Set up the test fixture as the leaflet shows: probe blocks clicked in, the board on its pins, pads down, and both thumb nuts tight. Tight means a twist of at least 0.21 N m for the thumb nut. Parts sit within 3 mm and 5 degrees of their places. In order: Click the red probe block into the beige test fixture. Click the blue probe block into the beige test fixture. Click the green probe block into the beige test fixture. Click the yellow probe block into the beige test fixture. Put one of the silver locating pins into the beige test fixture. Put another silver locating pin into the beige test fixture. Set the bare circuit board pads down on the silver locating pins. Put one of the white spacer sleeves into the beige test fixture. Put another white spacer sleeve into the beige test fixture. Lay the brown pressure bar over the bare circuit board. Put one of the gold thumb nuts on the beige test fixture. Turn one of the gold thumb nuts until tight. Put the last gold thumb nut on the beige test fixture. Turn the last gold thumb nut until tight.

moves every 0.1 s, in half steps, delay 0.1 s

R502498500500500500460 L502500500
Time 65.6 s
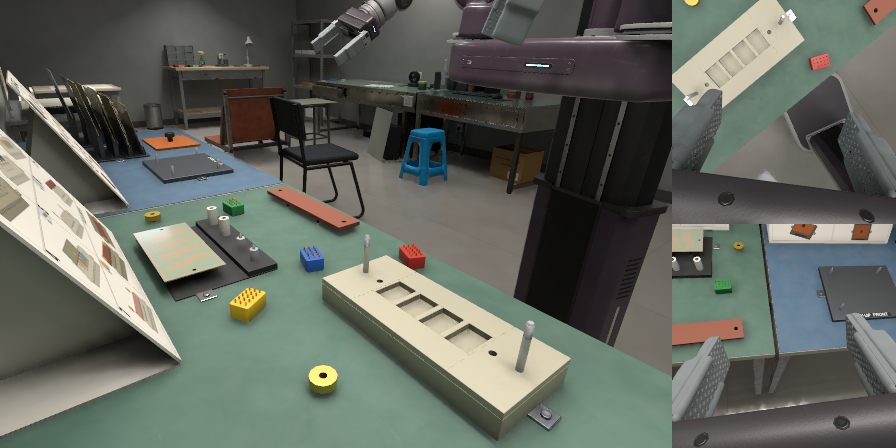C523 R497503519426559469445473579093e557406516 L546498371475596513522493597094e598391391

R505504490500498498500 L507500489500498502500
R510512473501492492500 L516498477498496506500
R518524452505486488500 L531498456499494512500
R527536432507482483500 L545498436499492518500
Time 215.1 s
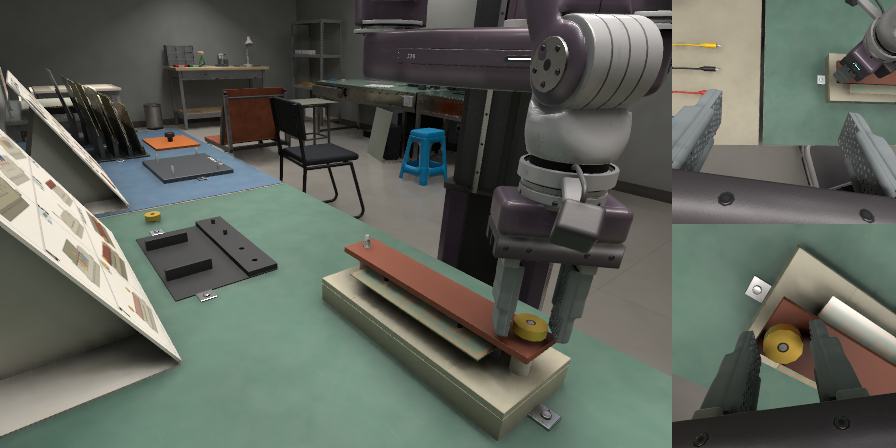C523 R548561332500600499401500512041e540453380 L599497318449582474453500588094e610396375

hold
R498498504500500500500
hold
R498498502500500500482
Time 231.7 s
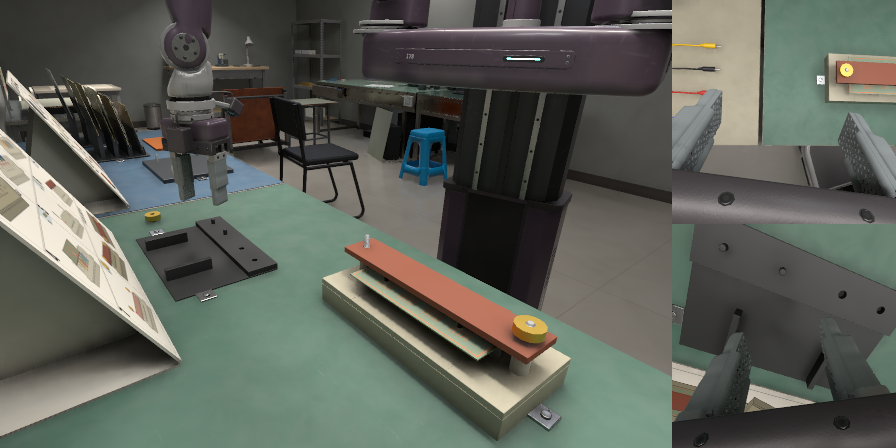C523 R441560421501600499596499471056e465438431 L598497318449582474453500588094e610396374

R411504573502466502500
R409504571500466502500
R413508569500468502500
R421520564500470504500
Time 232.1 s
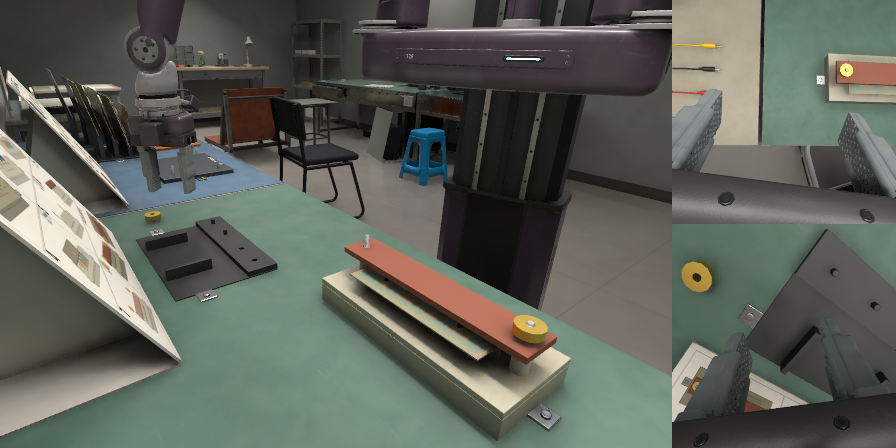C523 R425561434501600499600499493056e458444442 L598497318449582474453500588094e610396374

R430532555502474504500
R453542538502482502500
R474546522500490502500
R487538511500496502500
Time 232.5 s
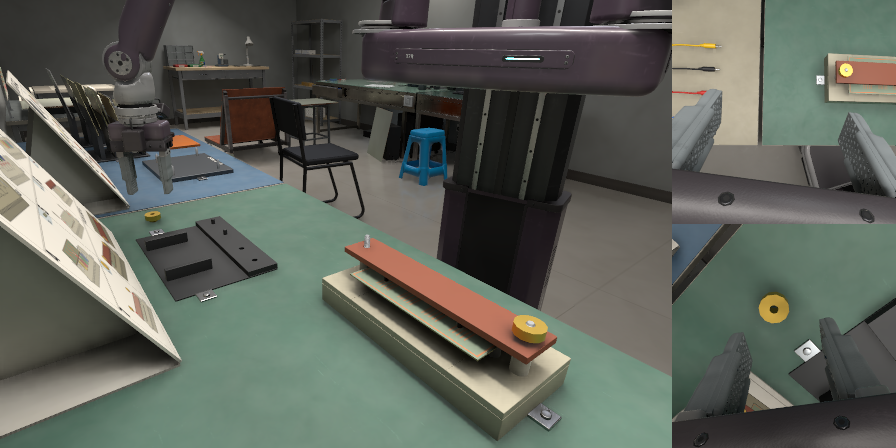C523 R412570445501600500599499510056e453456448 L598497318449582474453500588094e610396374

R496526504
R500514500
hold
hold
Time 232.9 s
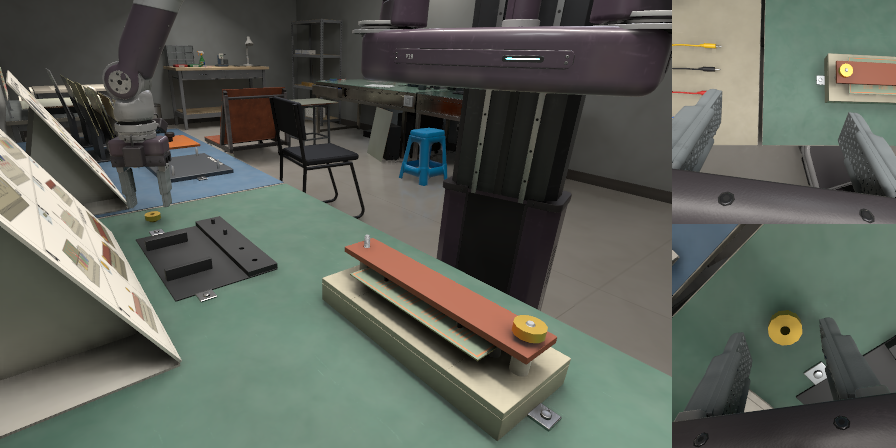C523 R411574446501600500599499511056e452460448 L598497318449582474453500588094e610396374

hold
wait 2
R504496500
hold
R504498500
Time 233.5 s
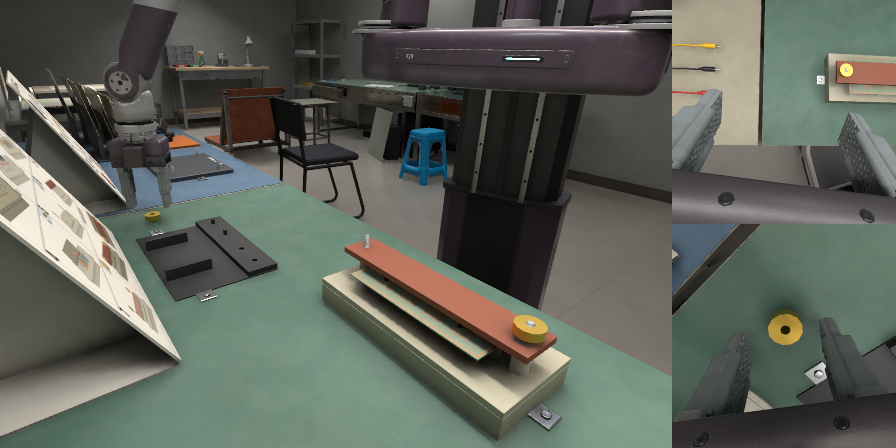C523 R411574445500600500599500511056e452459448 L598497318449582474453500588094e610396375

hold
hold
R502510502
R504522502
R502524502
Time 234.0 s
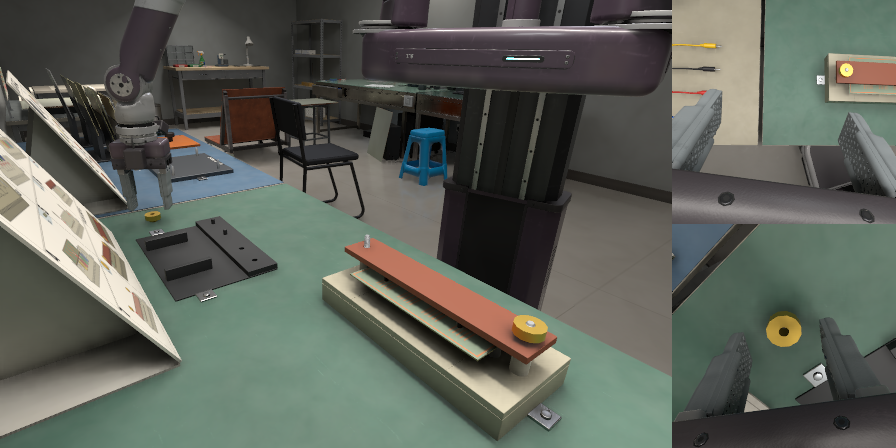C523 R412576445501600500599499511056e452462448 L598497318449582474453500588094e610396375

R500522502500500502500
R502516502
R502512502
R500506500
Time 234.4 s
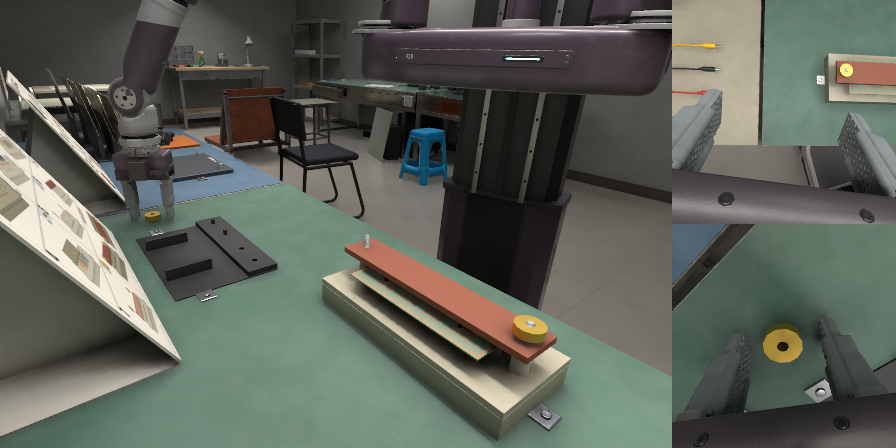C523 R412580446500600500599500511056e452465448 L598497318449582474453500588094e610396375

hold
hold
hold
R502496502500500500463
hold
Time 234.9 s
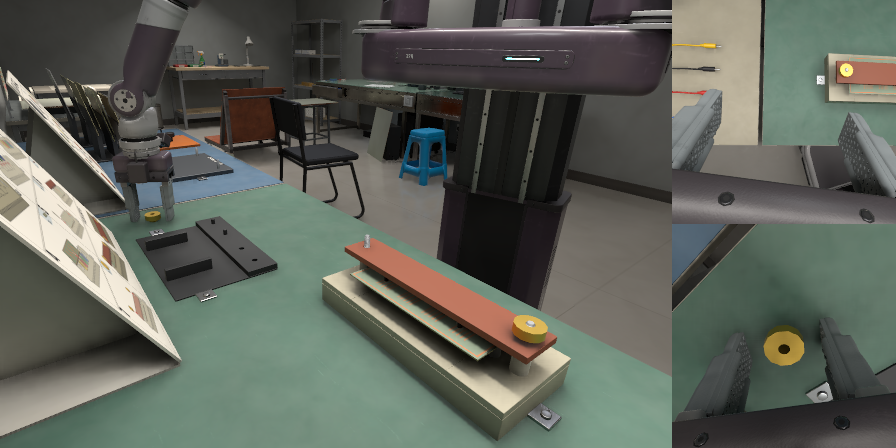C523 R412581446500600500599500511044e452466448 L598497318449582474453500588094e610396374

R502498500
hold
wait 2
R510486497500496500500
R519472491500492500500
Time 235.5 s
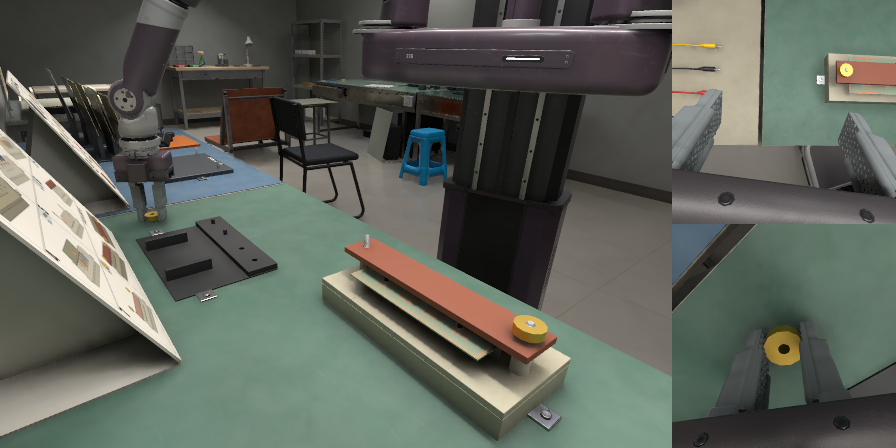C523 R412581446500600500599500511027e452465448 L598497318449582474453500588094e610396375

R536468477500484500500
R558472466500476500500
R575474456500470500500
R585476451500464498500
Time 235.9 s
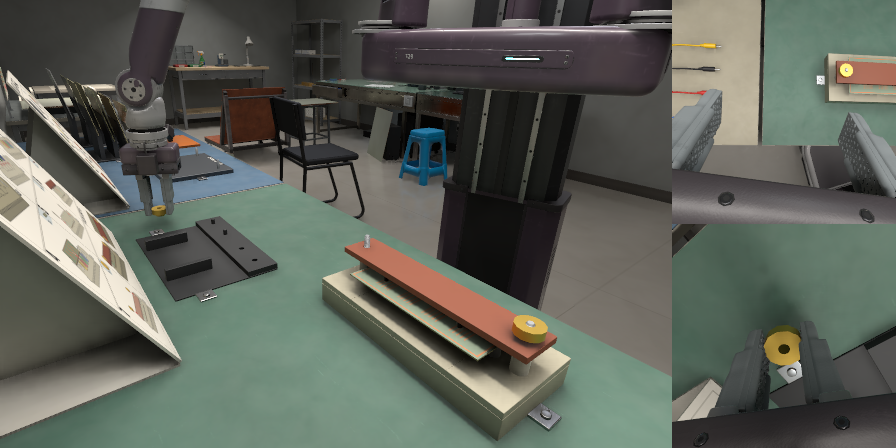C523 R423574438499600500596501528027e455454442 L598497318450582473453500588094e610396375

R586478449500462498500
R588476447500462498500
R586476447500464498500
R588478447498462498500
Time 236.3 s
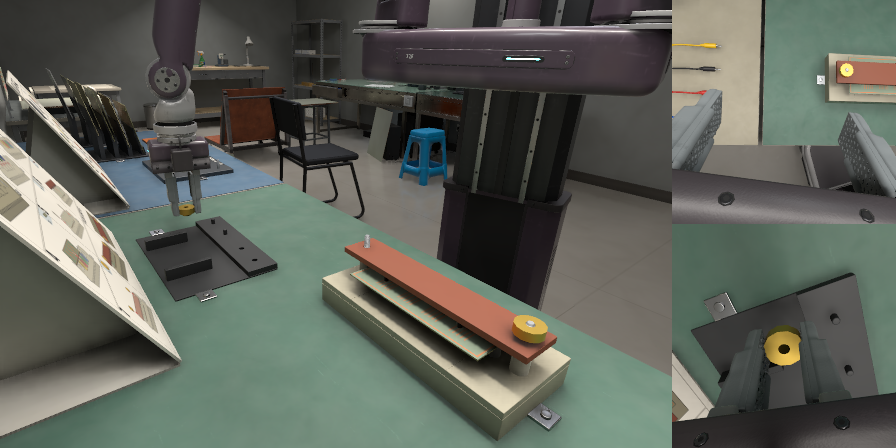C523 R441569426499600501585500553027e462445433 L598497318450582474453500588094e610396375

R588478447498462498500
R586476447500462500500
R586476447500462500500
R586478447500462498500
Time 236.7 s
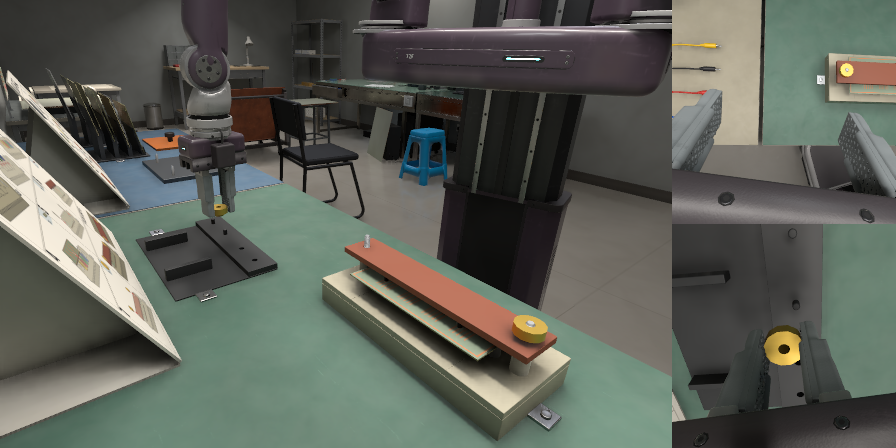C523 R459565415499600500567500575027e472439421 L598497318450582474453500588094e610396375

R586478447500462498500e560478451
R586478449500464498500e573480462 Le500500502
R586478449500464498500e578482466
R586476447500462498500e573480464
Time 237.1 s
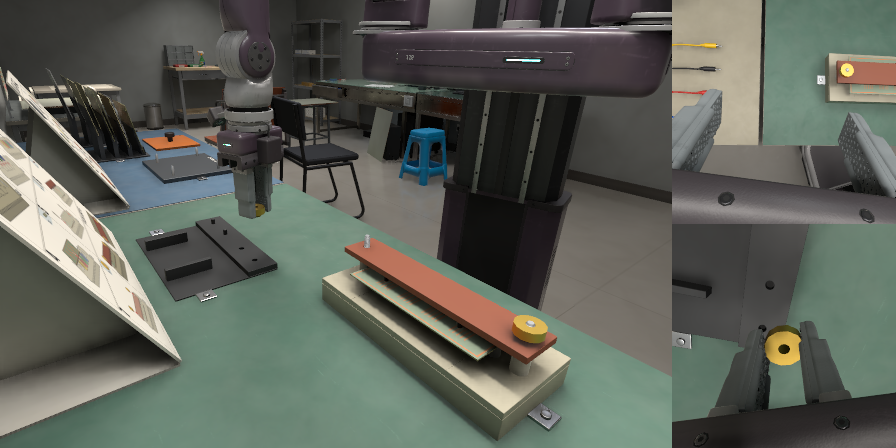C523 R477560403500600500544500590027e487434412 L599497318449582474453500588094e610396375

R586476445500462500500e573480462
R586478445500462500500e574482466
R584478445498462498500e572484472
R586478449498462498500
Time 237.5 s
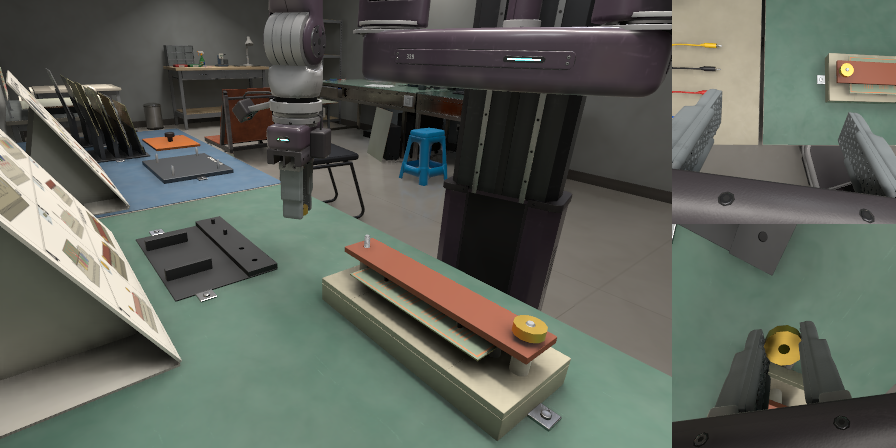C523 R493556392499600500521500598027e503430405 L599497318449582474453500588094e610396374

R579480454500466498500
R571484456500470498500
R557496464500476498500
R542506473500482498500
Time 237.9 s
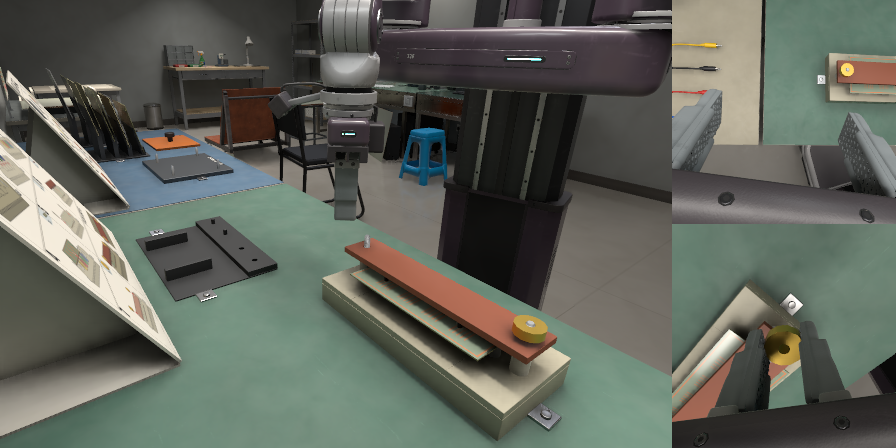C523 R510553382499600500495500600027e515428400 L599497318449582474453500588094e610396374

R523514484500488498500
R508516493
R502510500
R500502502
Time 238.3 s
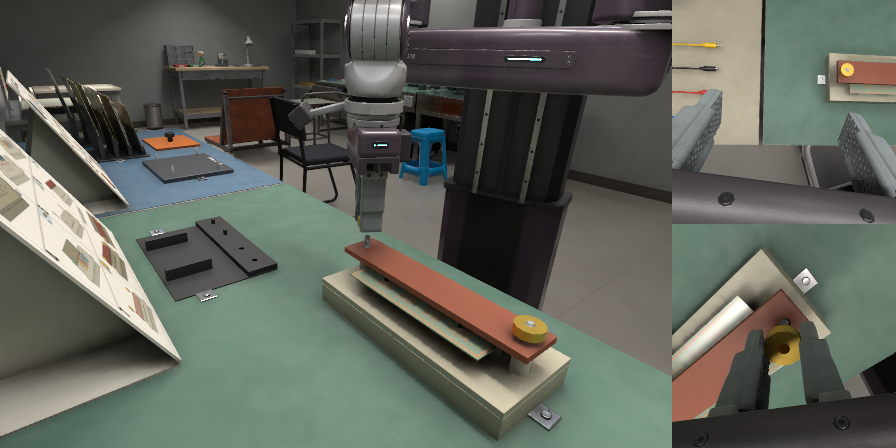C523 R514556379500600500489500599027e517431398 L599497318449582474453500588094e610396374

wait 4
R498500502
hold
R498498504
hold
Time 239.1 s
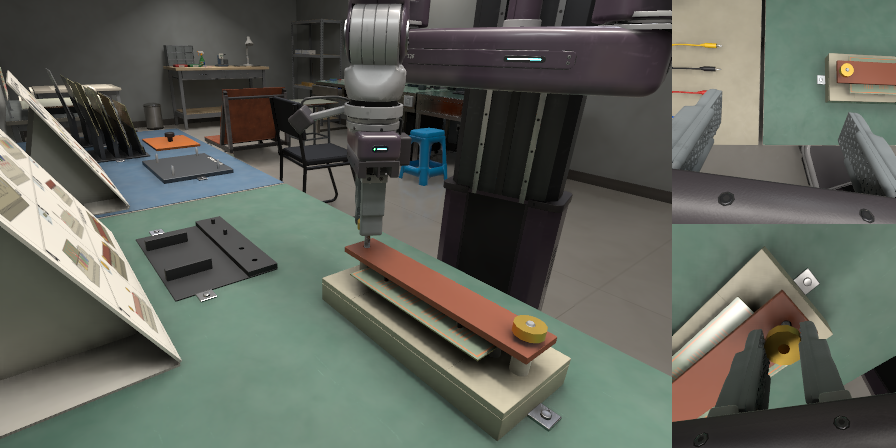C523 R513556379500600500490500599027e517431398 L599497318449582474453500588094e610396374

hold
hold
R498502502
R498504504498500500500
R500506504
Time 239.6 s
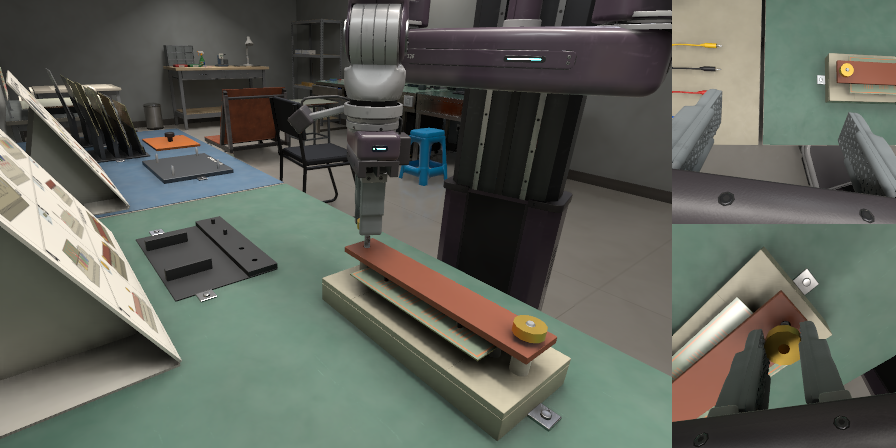C523 R513556380500600500490500599027e517431398 L599497318449582474453500588094e610396374

R500508504
R500510502
R498508502
R498508502
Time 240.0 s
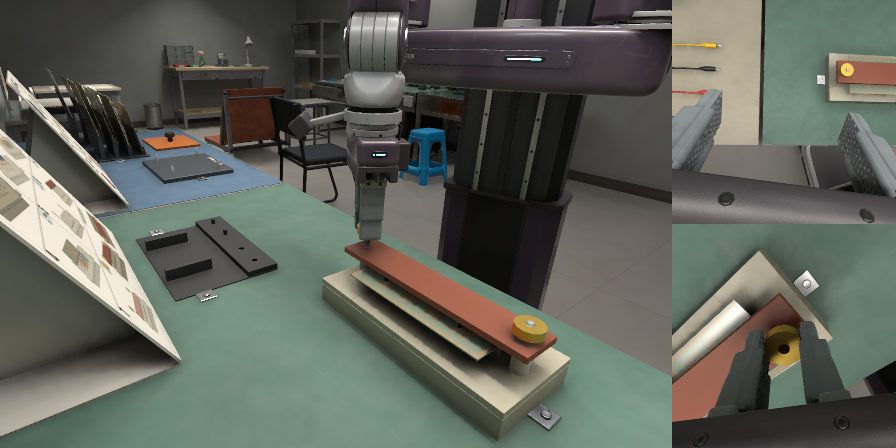C523 R513558380500600500490500599027e517433397 L599497318449582474453500588094e610396374

R500508502
R500508502
R500508504
R498508502
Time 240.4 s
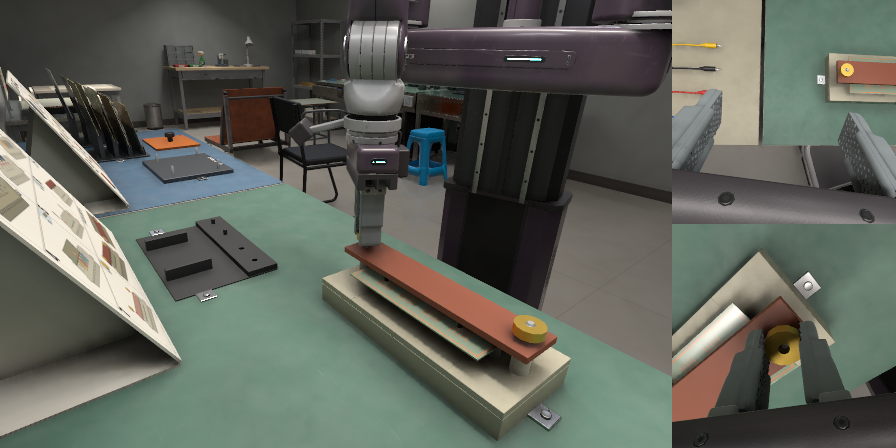C523 R513561380500600500490500599027e517435396 L599497318449582474453500588094e610396374

R498508502
R500498502
hold
hold
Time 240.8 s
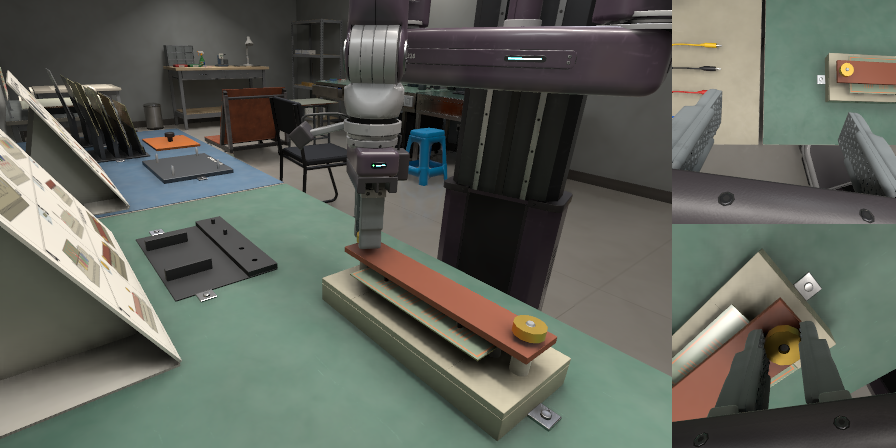C523 R513561380500600500490500599027e517435396 L599497318449582474453500588094e610396374

hold
hold
hold
R498498502500546500500
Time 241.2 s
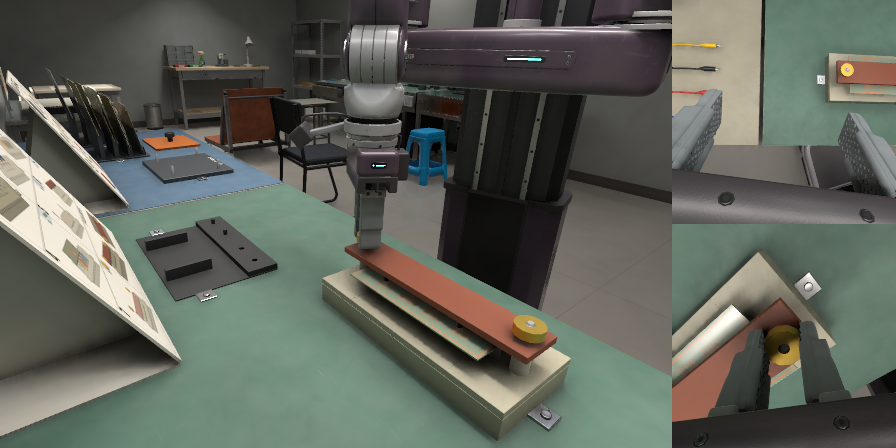C523 R513561380500600500490500599027e517435396 L599497318449582474453500588094e610396374

R500498502500592500500
R500498502500608500500
R500498502500608500500e502502506 Le500498500
R500498502500610500500
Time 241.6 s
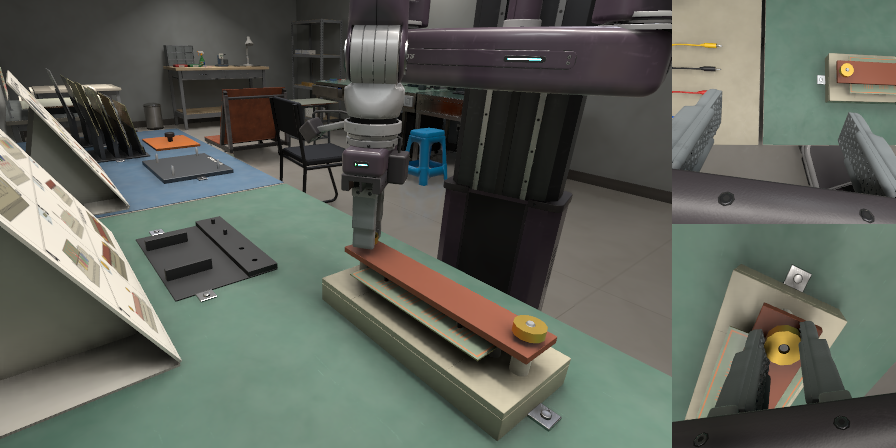C523 R513561380500600500559500581027e517435396 L599497318449582474453500588094e610396374

R500498502500612500500
R498498502500610500500
R498498502500610500500
R498498502500610500500
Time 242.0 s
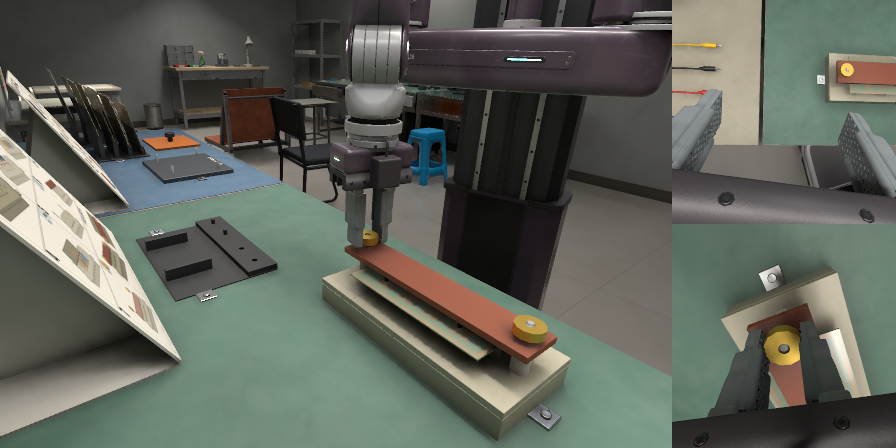C523 R514561380500600500598500522027e517436397 L599497318449582474453499588094e610396374

R498498502500612500500
R498498502500610500500
R498498502500610500500
R498498502500612500500
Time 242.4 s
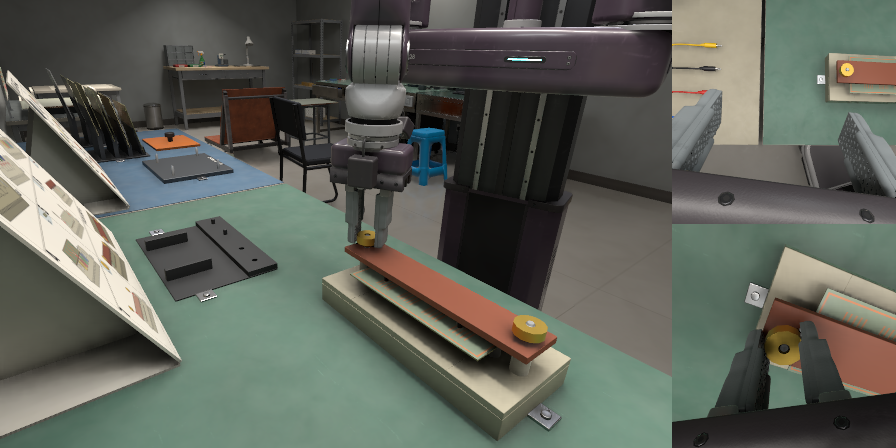C523 R514561380500600500576501435027e517436397 L599497318449582474453500588094e610396374

R498498502500604500500
R498498502500580500500
R498498502500554500500
R498498502500540500500
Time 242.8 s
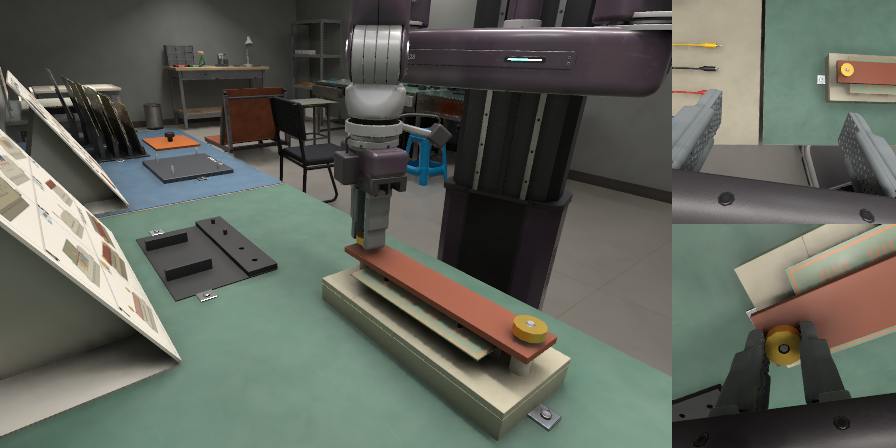C523 R514561380500600500525500403027e517436397 L599497318449582474453500588094e610396374

R498498502500536500500
R498498502500536500500
R498498502500540500500
R498498502500566500500
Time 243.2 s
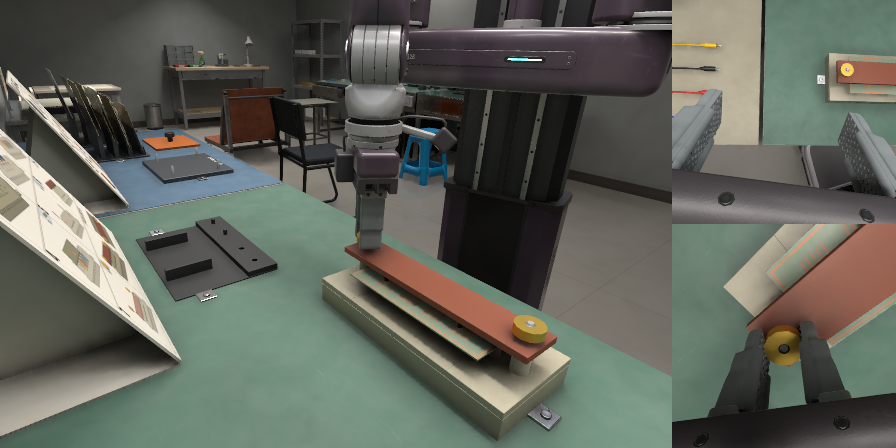C523 R514561380500600500497500400027e517436397 L599497318449582474453500588094e610396374

R498498502500594500500
R498498502500606500500
R498498504500610500500
R498498504500612500500
